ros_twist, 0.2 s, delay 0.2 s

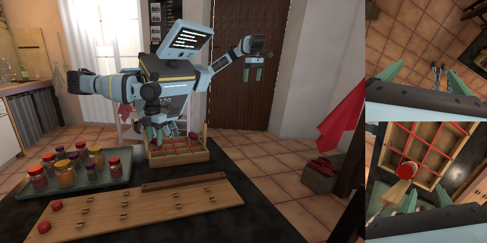R 495 -300 865, -1 0 -100, 93 38 -1, 48. L 465 367 1080, 0 0 -100, 0 -100 0, 110. Base. Camera 1091 -543 1172, -79 51 -33, 55 84 -1

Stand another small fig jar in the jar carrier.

right_twist: {linear: {x: -0.034, y: -0.266, z: -0.014}, angular: {x: -0.02, y: -0.01, z: -0.93}}
right_gripper: {position: 0.048}
left_twist: {linear: {x: 0.000, y: 0.000, z: 0.000}, angular: {x: 0.00, y: 0.00, z: 0.00}}
left_gripper: {position: 0.110}
cmd_vel: {linear: {x: 0.000, y: 0.000}, angular: {z: 0.00}}
